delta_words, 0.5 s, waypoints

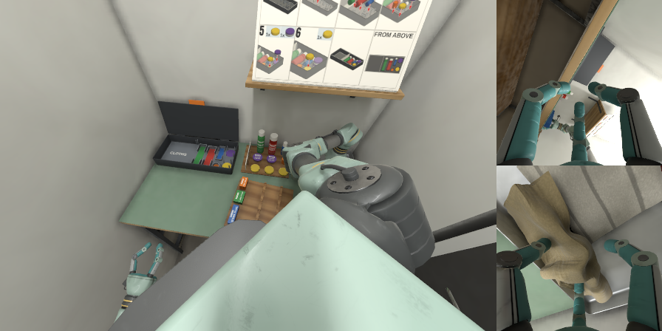R 399 703 515, 0 100 -1, 94 0 35, 91, tips 0 -56 146, 44 26 147, -47 27 147. L -361 727 159, 12 0 99, -87 -49 10, 33, tips 0 25 147, 21 -12 147, -22 -12 147. Base. Head -42 52. Camera 1539, 0 79 61, 100 0 0

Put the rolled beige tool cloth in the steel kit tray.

R right 1 down 1 tipaway 0 close 4t500503500i500500500m502499499 L right 0 tipaway 0 open 1t500500500i500500500m500500500 B500500500
